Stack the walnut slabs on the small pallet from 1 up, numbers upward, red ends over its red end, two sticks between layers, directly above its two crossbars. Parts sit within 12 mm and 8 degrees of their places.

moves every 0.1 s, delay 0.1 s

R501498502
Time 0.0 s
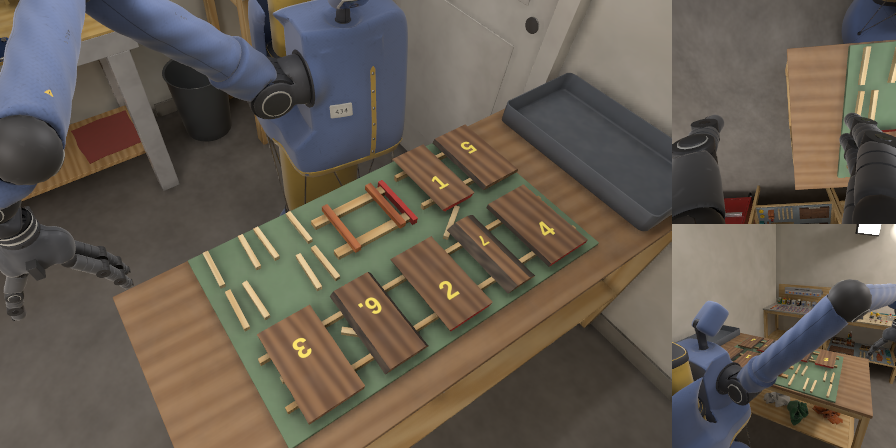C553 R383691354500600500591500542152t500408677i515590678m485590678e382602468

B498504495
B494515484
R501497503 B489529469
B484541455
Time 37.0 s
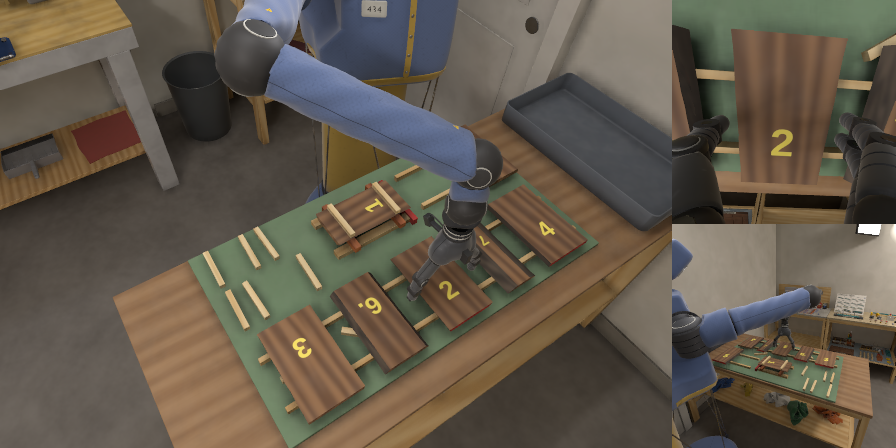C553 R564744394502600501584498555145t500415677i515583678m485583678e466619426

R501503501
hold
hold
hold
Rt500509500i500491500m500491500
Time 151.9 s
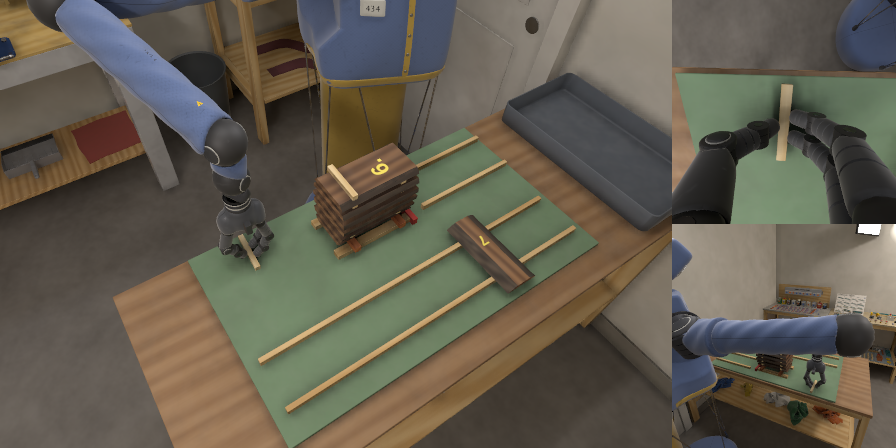C553 R448749417500600500586500551009t500483676i515516678m485515678e369620478

R501494502t500524488
R501491502
R502489502
R506481503
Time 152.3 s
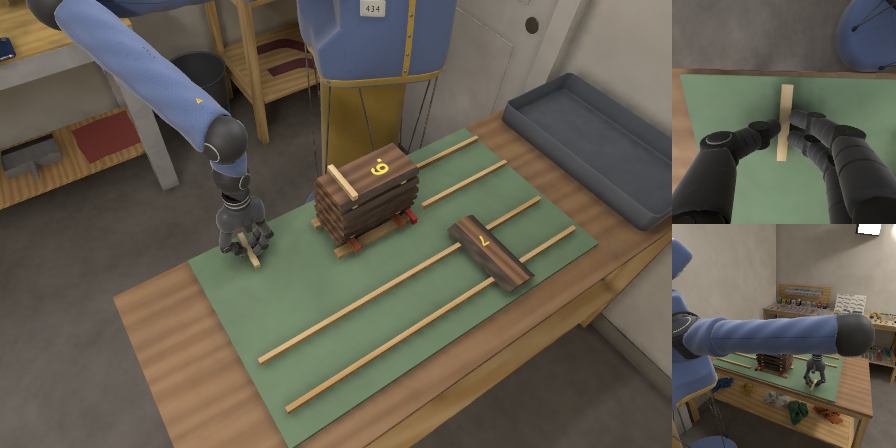C553 R448747417500600500586500551008t500485676i515515678m485515678e369620479

R511472504e502483502
R519462507e506476500
R527454511e509475498
R532450514e511476496
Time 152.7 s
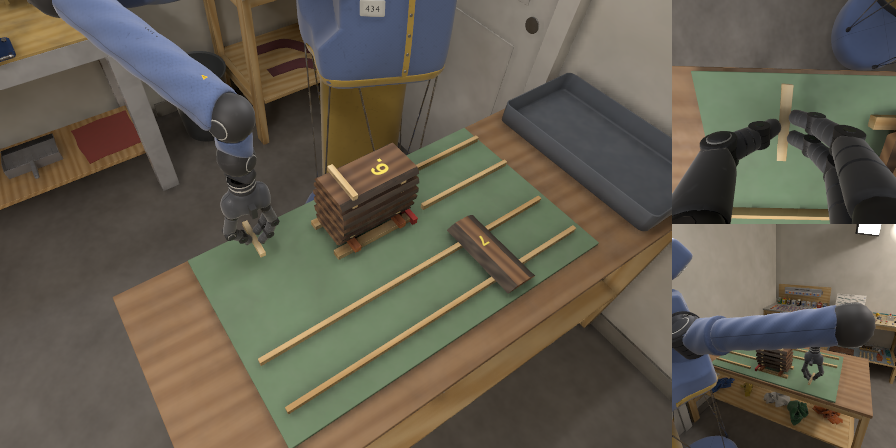C553 R453734419500600499586500551008t500485676i515515678m485515678e370613479

R536448514e513474495
R538448514e515472494
R538449515e517471494
R540451516e520471492
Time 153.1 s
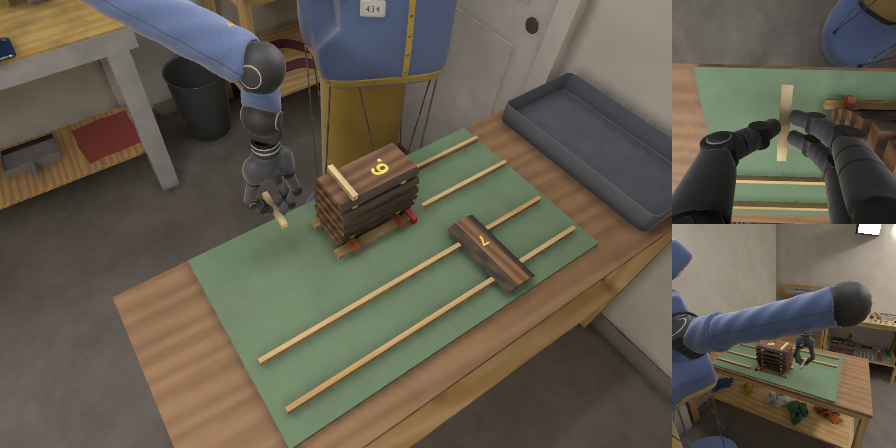C553 R468713425500600499586501551008t500485676i515515678m485515678e376601477

R543454517e523471491
R548463519501499500500e527473487
R553472521e533473484
R557483522e538471482
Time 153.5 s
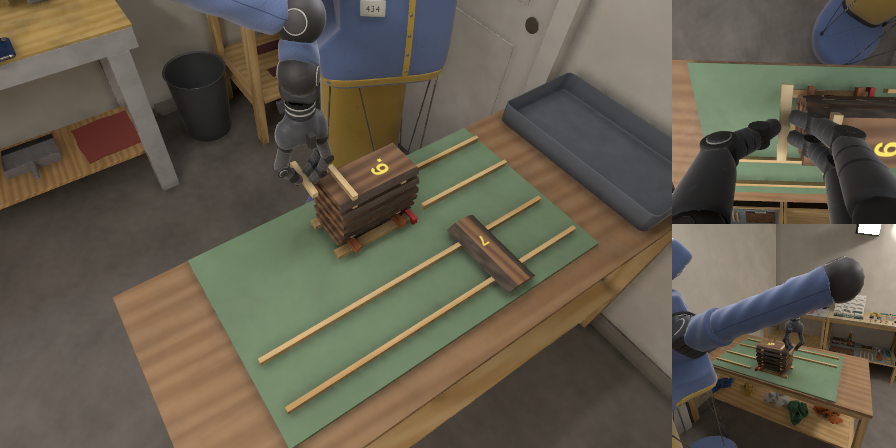C553 R487696433500600499586501551008t500485676i515515678m485515678e387588473

R559491523e544477478
R561496524e545484475
R561500524e546490474
R560503523e548493474
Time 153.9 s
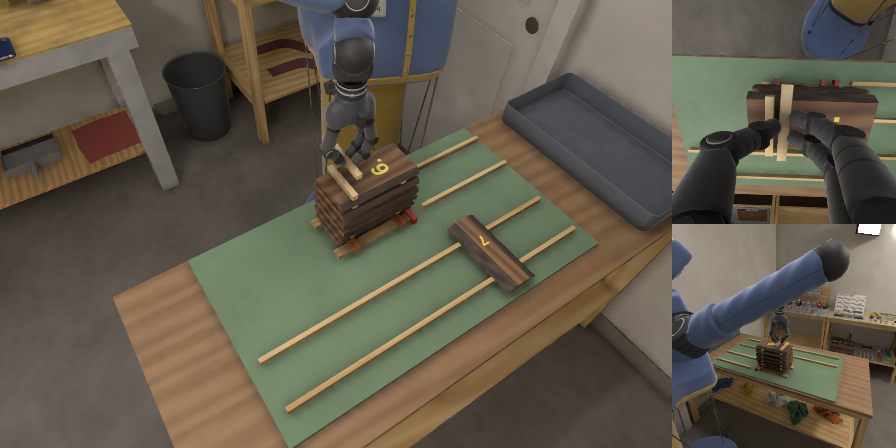C553 R511692443499600500586501552008t500485676i515515678m485515678e407576464

R555505522500499499500e546496477
R545508518e537501480
R533510513e527505484
R518511507e513508489
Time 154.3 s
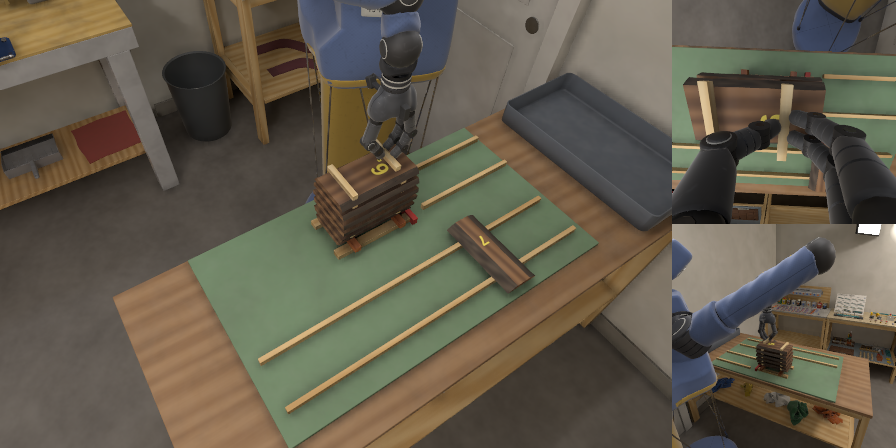C553 R532695451499600499585501552008t500485676i515515678m485515678e429572454

R508510504e503509492
R503506503e498508495
R502502502e497504498
hold
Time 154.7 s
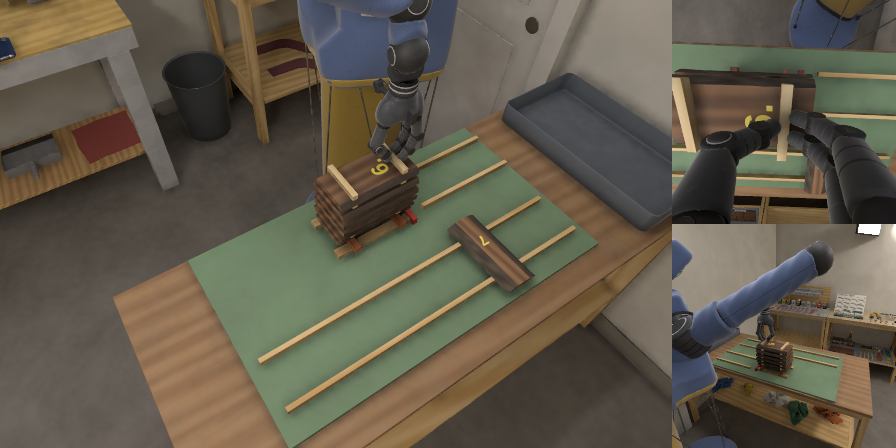C553 R535699452500600500585500552008t500485676i515515678m485515678e434574450

R501499501
hold
hold
hold
R501502502500498500500t500517492i500485494m500484494
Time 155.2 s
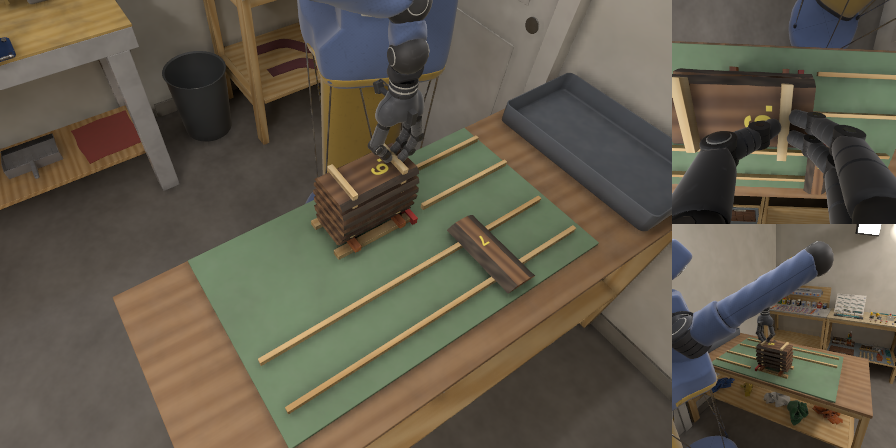C553 R535699452500600500585500552008t500485676i515515678m485515678e434575450

R501505503500497500500t500506498i500495498m500495498
R500505503t500499500i500501500m500501500
R500501502500499500500t500498500i500502500m500502500
R501497502t500497500i500503500m500503500
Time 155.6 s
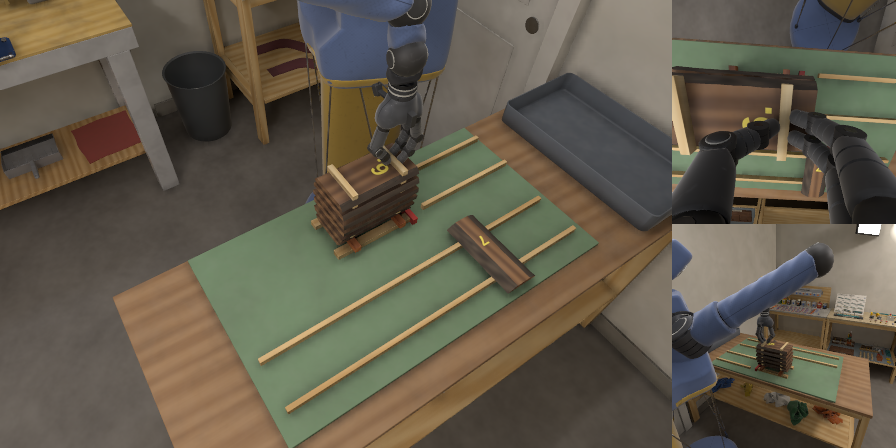C553 R535701453500600500584500555011t500483676i515516678m485516678e434576450

R501495502t500497500i500504500m500504500
R501491501t500488500i500512500m500512500
R503488500t500480500i500519500m500520500
R510484496t500475500i500525500m500525500
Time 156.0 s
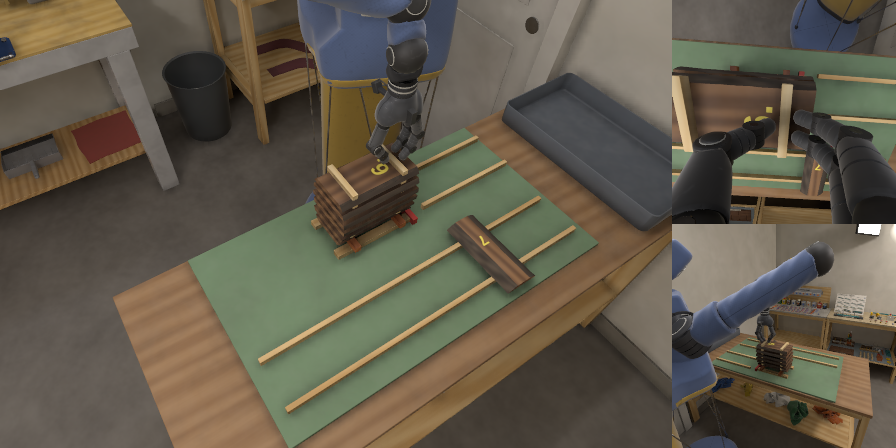C553 R535698452500600500584500555035t500470676i515528678m485528678e433574451

R519482491t500473500i500527500m500527500
R534487483500500500500t500473500i500527500m500527500e527493494
R546497476t500481500i500520500m500520500e539499487
R551510473e546508481
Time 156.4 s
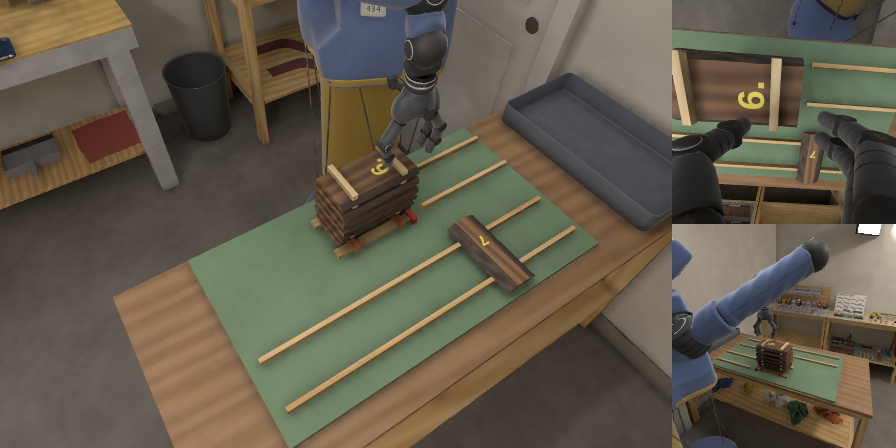C553 R545693447500600500583500555094t500441677i515557679m485557679e440571450

R549521473t500496500e546516479
R546531474500500499500e545523478
R545537475e544528479
R544540476e545530480
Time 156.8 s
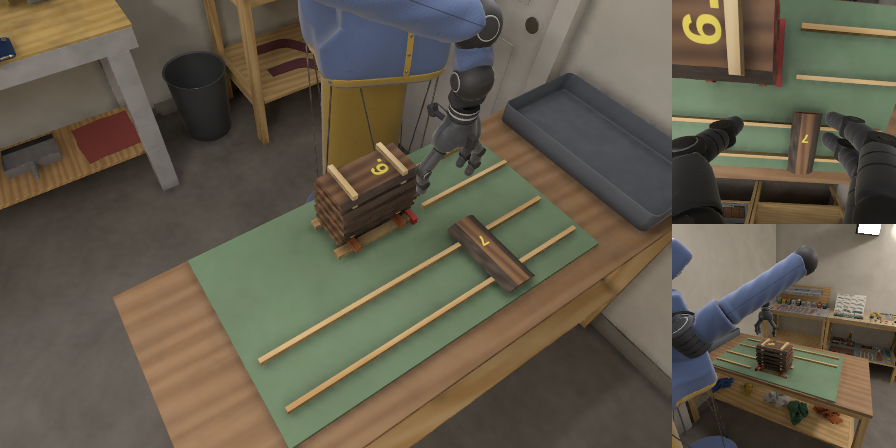C553 R568706434500600502584499555107t500434677i515564678m485564678e466579440

R543541477e545532482
R544542477e544533484
R543542477e544535487
R541540478e541534489
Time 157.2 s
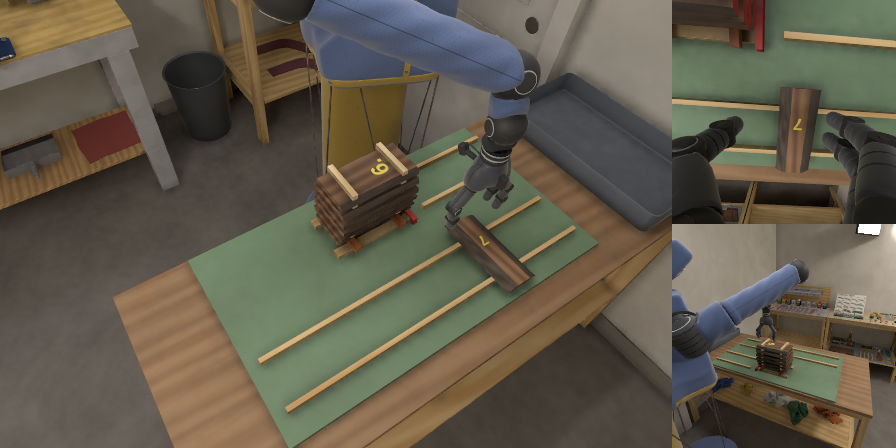C553 R587724424500600502584499555107t500434677i515564678m485564678e487592434

R536537481e537532492
R526529487e526526494
R515521493e515519496
R506512497e505511497
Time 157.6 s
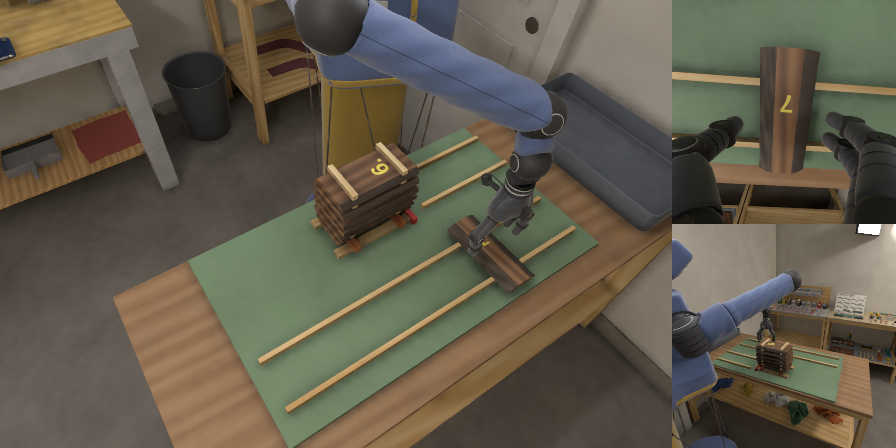C553 R598736418500600502584499555107t500434677i515564678m485564678e498601432

R502505500499501499500e501506498
hold
R501500501
hold
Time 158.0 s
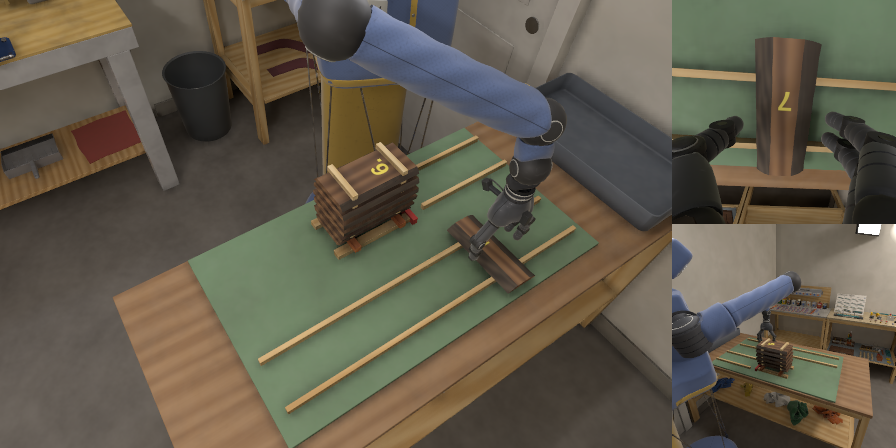C553 R599738417501600501584498554107t500434677i515564678m485564678e500604431

hold
hold
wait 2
R500507501
R500515502
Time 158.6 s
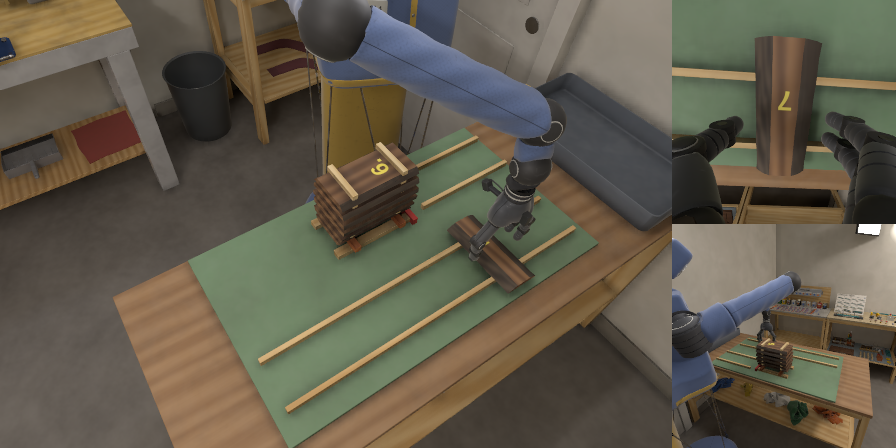C553 R599740417501600501584498554107t500434677i515564678m485564678e500604431

R501519502
R501518502
R501513501
R500507501
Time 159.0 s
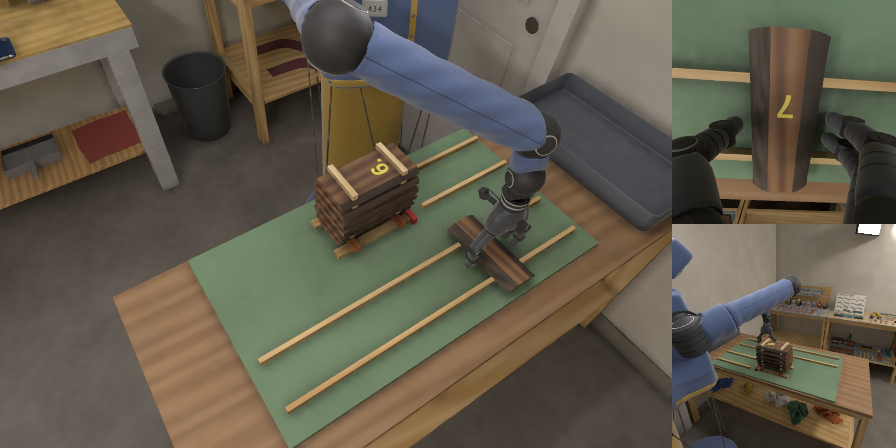C553 R599747417501600501584498554107t500434677i515564678m485564678e501609430

R500502501
hold
hold
R501499501t500512500i500492500m500492500
Rt500515500i500489500m500489500
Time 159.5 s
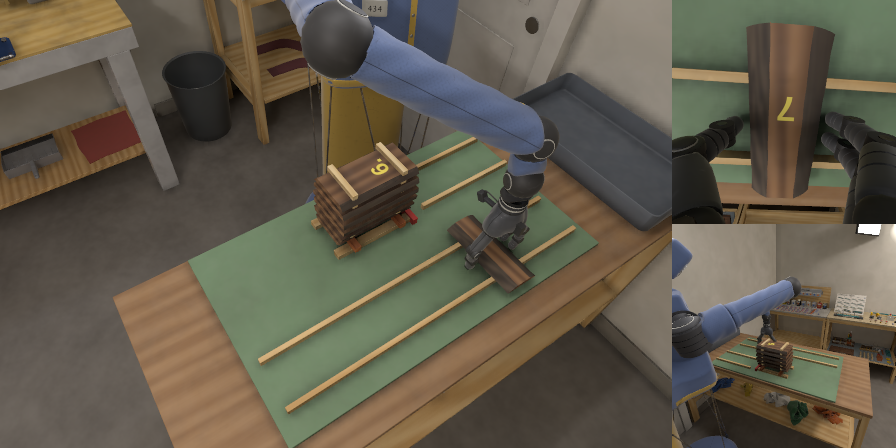C553 R599748417502600501584498554107t500435677i515564678m485564678e501611429

Ri500489500m500489500
Rt500495500i500488500m500488500
Rt500495500i500499500m500499500
Rt500502500i500499500m500499500
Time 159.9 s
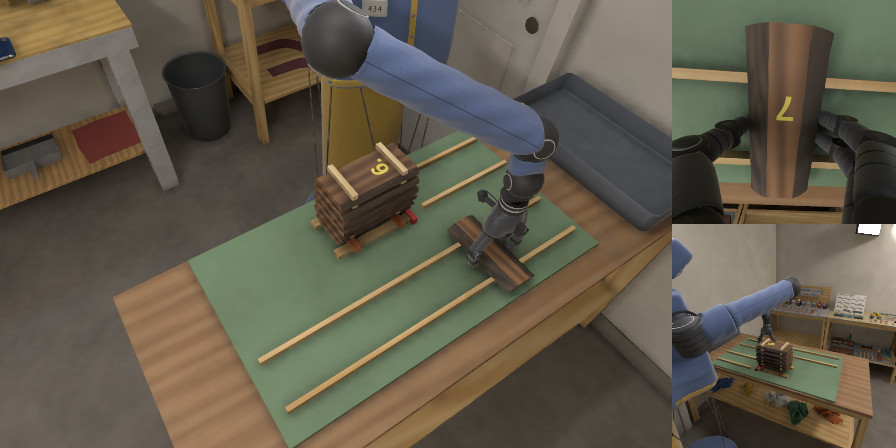C553 R599748417501600501584498554090t500439677i515552678m485552678e501611429

Rt500510500i500499500m500499500
Rt500508500i500495500m500495500
R501498502t500510499i500490499m500490499
R501495502m500489499
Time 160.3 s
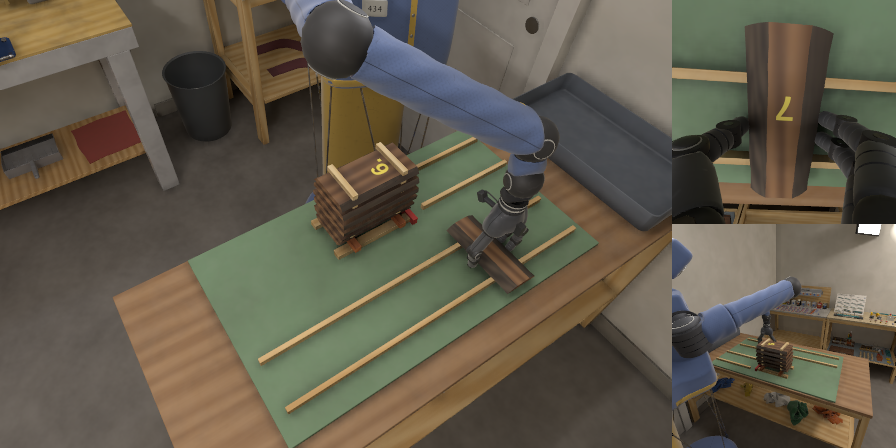C553 R599748417502600501584498554088t500443677i515554678m485554678e501611429

R501492501i500490499
R501490501t500510500
R499485502500501500500m500492500e498492502
R496477503500503500500e493486503
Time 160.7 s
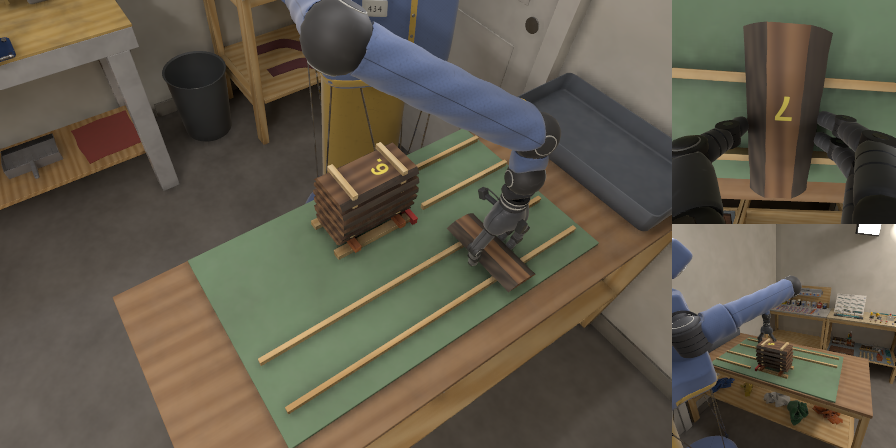C553 R599745417501600501584498554087t500442676i515552678m485552678e501609430

R489467505500507500500e484482503
R480459508500512500500e472479503
R470455511500516500500e463477504
R464451514500520500500e457475506
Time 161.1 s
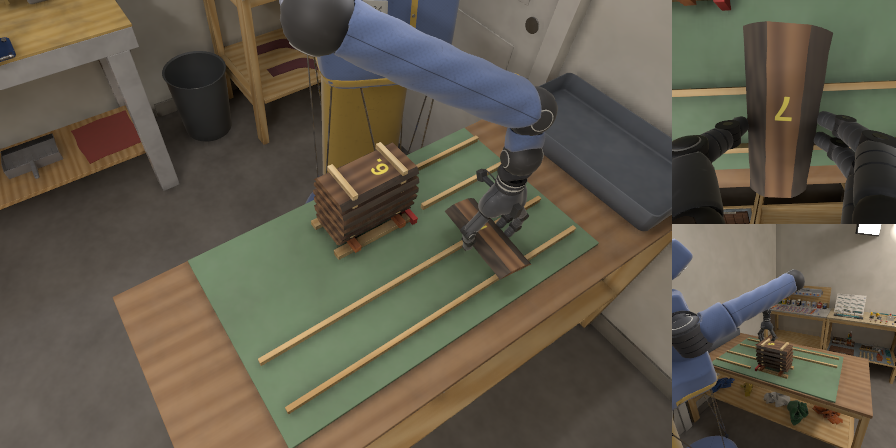C553 R590729420502600500592498539087t500442677i515552678m485552678e488598432

R461449515500523501500e454475508
R461449515501524501500e454476510
R460450515501524501500e453477512
R459452516501524501500e452479514
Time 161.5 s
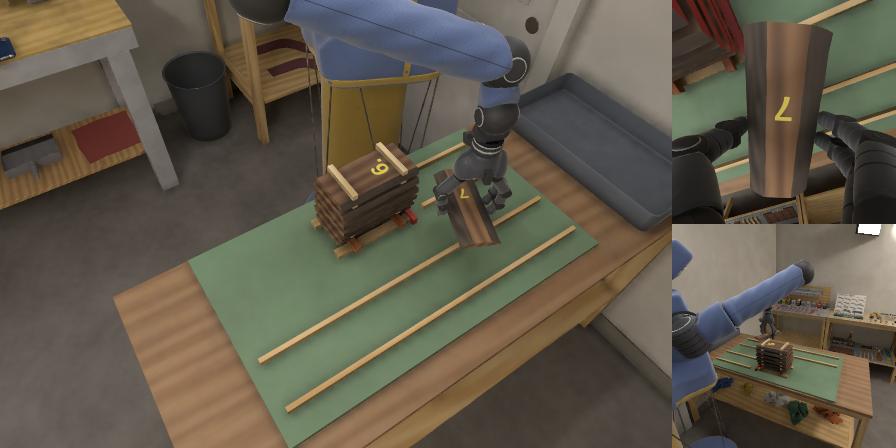C553 R575710425502600499599498511087t500442677i515552678m485552678e473590435

R455458517501526501500e450483515
R451466518501529500500e447490515
R446478519501532501500e447483521
R443489521501534501500e447482525
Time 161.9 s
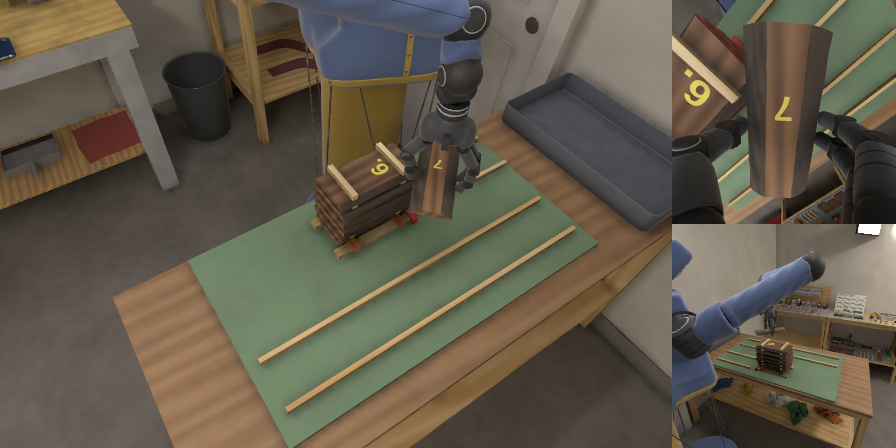C553 R555694432503600499596497471087t500442677i515552678m485552678e451582441

R443496522501534501500e445495522
R443501522501534501500e443508518
R448506518501530501500e451505519
R460509514500523500500e466495521
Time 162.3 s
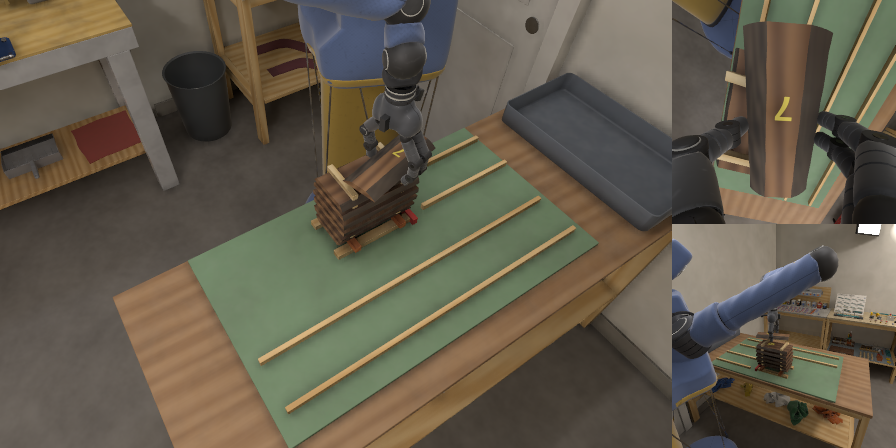C553 R530694440502600498570498429087t500442677i515552678m485552678e427579451

R475511510500515501500e479497513
R489509506501508501500e490504503
R497508503e496507498
R500505501e498505498
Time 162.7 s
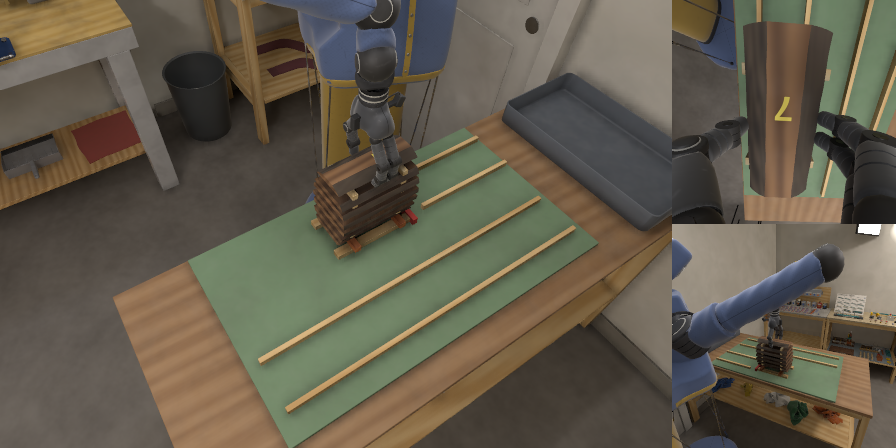C553 R520699443501600499555498416087t500442677i515552678m485552678e417578456

hold
hold
hold
hold
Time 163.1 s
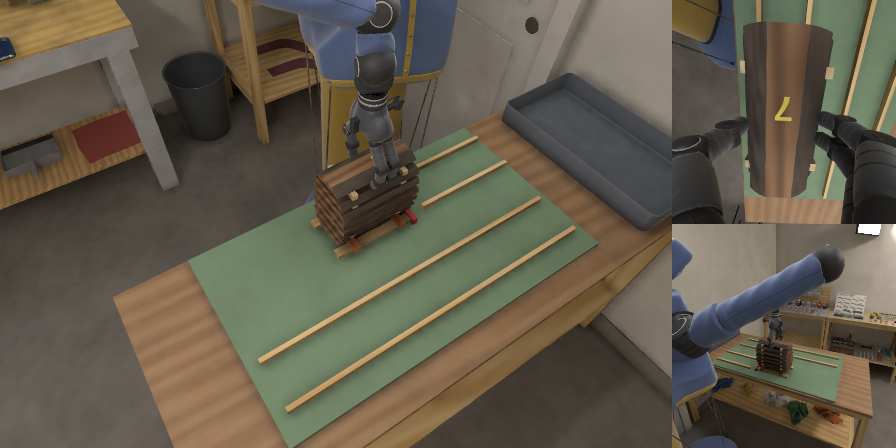C553 R520700443501600499555499416087t500442677i515552678m485552678e417579456

hold
R503501501t500505500i500496500m500496500
R504503501499501501500t500499500i500499500m500499500
Rt500499500i500502500m500502500
R502498501t500498500i500503500m500503500
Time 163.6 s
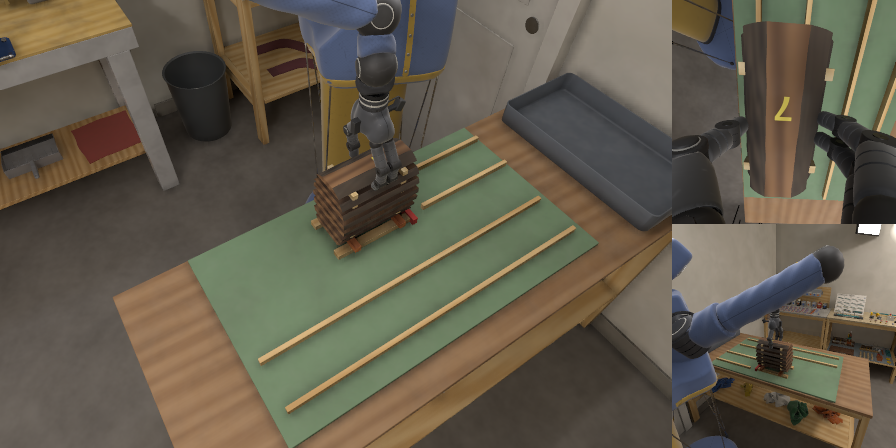C553 R521701443500600499554499416089t500441677i515552678m485552678e418579455

R501494501t500497500i500504500m500504500
R501489501t500492500i500510500m500510500
R501480502t500484500i500517500m500517500
R501471504t500485500i500519500m500519500
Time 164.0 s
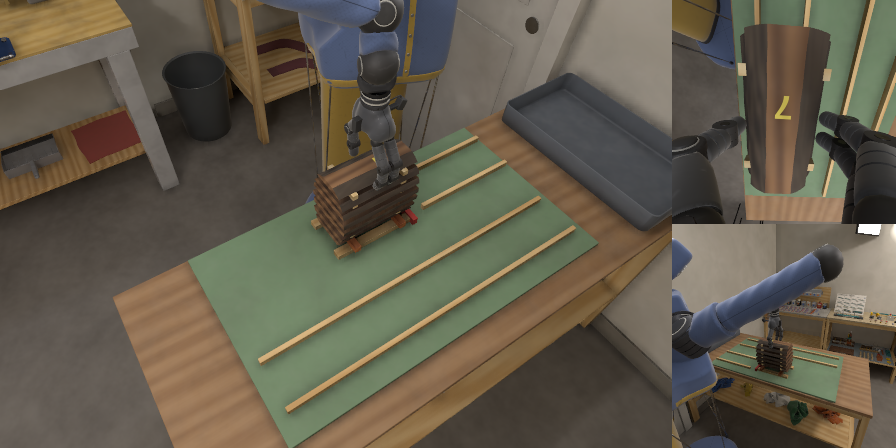C553 R521698443500600498554498416103t500434677i515560678m485560679e418577456

R502462510t500489500e493481517
R503456516501500500500e494477520
R504454522e495477521
R504457525t500501500e496477521
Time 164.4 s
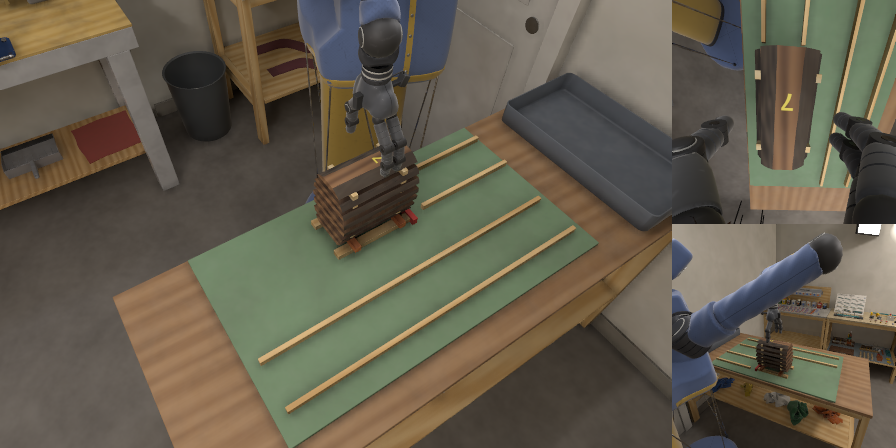C553 R521684446501600498554498416132t500421677i515576678m485576679e416570462

R503466522501500501500e498475522
R503476515e501475522
R502487508e500484515
R502494504
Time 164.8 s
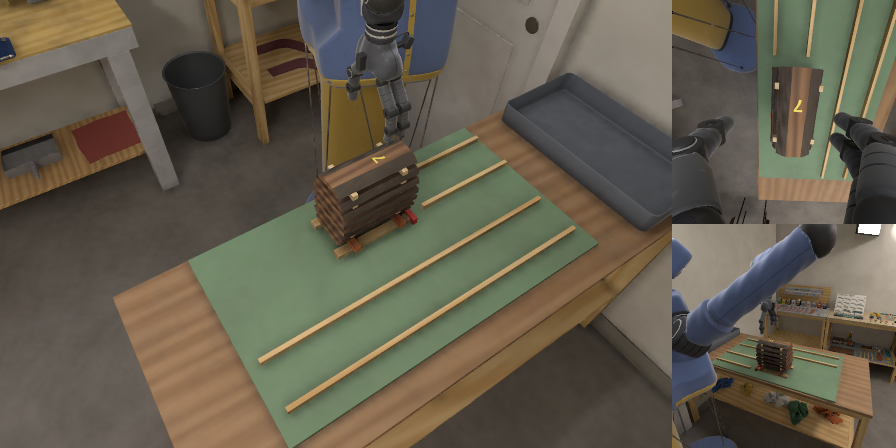C553 R522670455500600499554499416132t500422677i515576678m485576679e416558472

R501498502
hold
hold
hold
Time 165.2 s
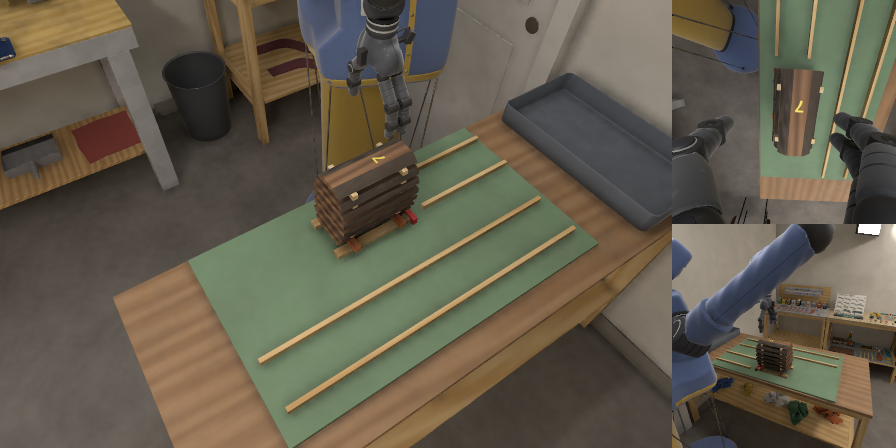C553 R522668455500600499554500416132t500422677i515576678m485576679e417556473

hold
hold
hold
hold
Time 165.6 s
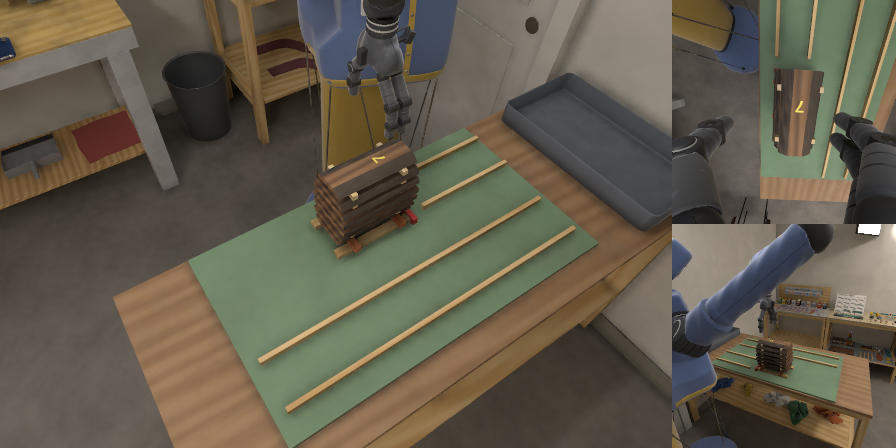C553 R522668455500600499554500416132t500422677i515576678m485576679e417556473

hold
hold
hold
hold
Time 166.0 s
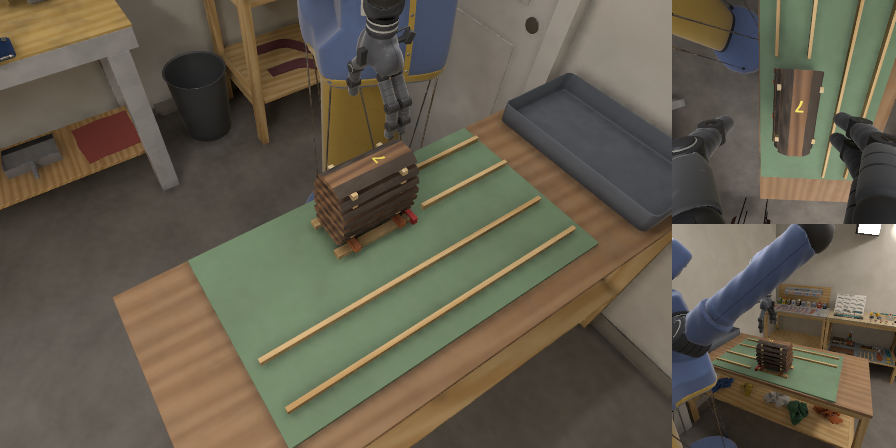C553 R522668455500600500554500416132t500422677i515576678m485576679e417556473

done
